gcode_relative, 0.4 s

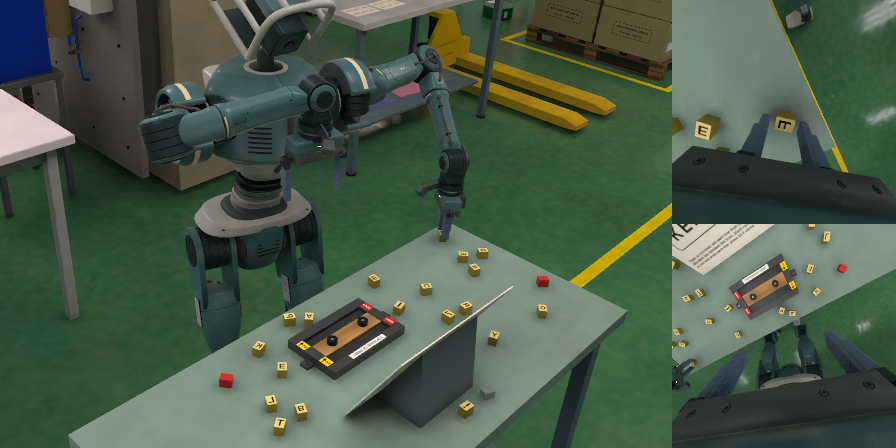R 349 -51 369, 0 0 -100, 0 -100 0, 110. L 184 471 31, 0 -1 -100, -90 44 -1, 39. Base. Camera 1587 -788 1163, -72 46 -52, 51 86 6

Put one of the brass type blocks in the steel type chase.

T2 G91 G1 X0.5 Y-0.2 Z-4.3 A0.0 B0.0 C0.0 S16.3
